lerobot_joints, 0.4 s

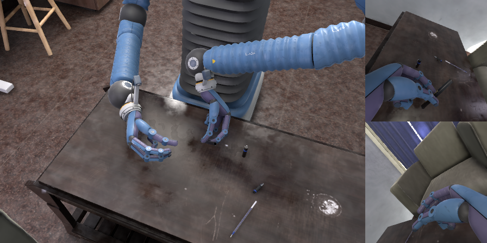R joints 27 12 -27 88 78 -26 27, 786 59 145, 8 99 -12, 100 -8 0, 19, tips 15 24 144, 23 58 142, 6 58 142, -9 32 70. L joints 79 30 -114 110 26 -102 -129, 671 134 73, 86 -2 -51, 25 -86 44, 7, tips 15 -32 144, 23 -54 142, 6 -53 142, -9 -33 64. Torso joints 225. Camera 1203 262 807, -59 -23 -77, -37 93 0
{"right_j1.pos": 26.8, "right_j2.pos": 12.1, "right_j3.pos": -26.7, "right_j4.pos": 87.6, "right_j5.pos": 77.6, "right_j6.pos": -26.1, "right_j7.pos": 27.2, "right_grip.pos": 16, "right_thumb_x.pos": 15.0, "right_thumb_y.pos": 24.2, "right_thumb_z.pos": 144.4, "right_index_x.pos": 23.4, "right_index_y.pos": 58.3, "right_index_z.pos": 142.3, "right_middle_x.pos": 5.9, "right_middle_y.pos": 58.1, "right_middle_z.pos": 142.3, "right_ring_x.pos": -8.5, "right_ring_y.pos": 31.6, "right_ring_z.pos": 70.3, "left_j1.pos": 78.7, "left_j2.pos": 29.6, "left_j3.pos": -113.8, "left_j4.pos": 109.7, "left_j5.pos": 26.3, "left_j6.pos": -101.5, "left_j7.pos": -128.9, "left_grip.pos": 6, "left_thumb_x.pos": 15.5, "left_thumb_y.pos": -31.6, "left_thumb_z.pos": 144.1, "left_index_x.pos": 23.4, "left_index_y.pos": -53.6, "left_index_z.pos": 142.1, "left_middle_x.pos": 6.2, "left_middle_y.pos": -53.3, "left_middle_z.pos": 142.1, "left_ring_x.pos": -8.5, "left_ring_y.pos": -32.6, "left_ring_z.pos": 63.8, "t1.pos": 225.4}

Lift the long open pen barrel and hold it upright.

{"right_j1.pos": 26.8, "right_j2.pos": 12.1, "right_j3.pos": -26.7, "right_j4.pos": 87.6, "right_j5.pos": 77.6, "right_j6.pos": -26.1, "right_j7.pos": 27.2, "right_grip.pos": 16, "right_thumb_x.pos": 15.2, "right_thumb_y.pos": 24.2, "right_thumb_z.pos": 144.4, "right_index_x.pos": 23.3, "right_index_y.pos": 58.2, "right_index_z.pos": 142.3, "right_middle_x.pos": 5.9, "right_middle_y.pos": 58.3, "right_middle_z.pos": 142.4, "right_ring_x.pos": -8.5, "right_ring_y.pos": 31.9, "right_ring_z.pos": 70.4, "left_j1.pos": 81.5, "left_j2.pos": 28.1, "left_j3.pos": -124.6, "left_j4.pos": 105.5, "left_j5.pos": 2.5, "left_j6.pos": -97.5, "left_j7.pos": -132.3, "left_grip.pos": 0, "left_thumb_x.pos": 15.1, "left_thumb_y.pos": -35.7, "left_thumb_z.pos": 144.0, "left_index_x.pos": 23.7, "left_index_y.pos": -51.7, "left_index_z.pos": 141.7, "left_middle_x.pos": 6.0, "left_middle_y.pos": -52.0, "left_middle_z.pos": 142.0, "left_ring_x.pos": -8.5, "left_ring_y.pos": -32.7, "left_ring_z.pos": 64.2, "t1.pos": 225.5}
